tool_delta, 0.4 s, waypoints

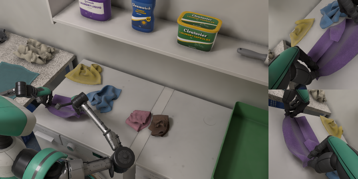R -295 1141 925, -1 100 0, -33 0 94, 1, tips 15 37 125, 22 53 126, 1 52 127, -13 47 121, -27 49 109. L -470 1159 994, 0 100 0, -59 0 -81, 0, tips 16 -36 125, 21 -51 126, 8 -50 125, -13 -47 122, -28 -49 109. Base. Camera 2066, 0 72 69, 100 0 0

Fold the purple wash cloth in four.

R498505458500500505499t506542477i496474487m504484492r500500500l500500500 L496487444500500506499t505460478i497524488m498511494r500499500l500500500 B500500500
